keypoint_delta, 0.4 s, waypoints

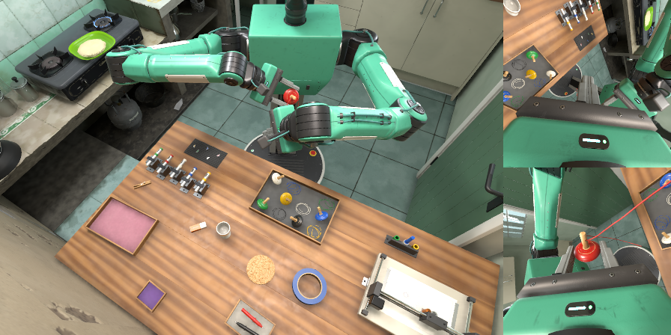R 94 644 654, 81 59 6, -44 66 -60, 48. L 17 622 489, -44 76 48, -20 -60 78, 0. Base. Camera 1035, -4 85 52, 100 5 0

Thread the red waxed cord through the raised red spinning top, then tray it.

R500500500496506494504493506 L500500500495485519505515480 B500500500
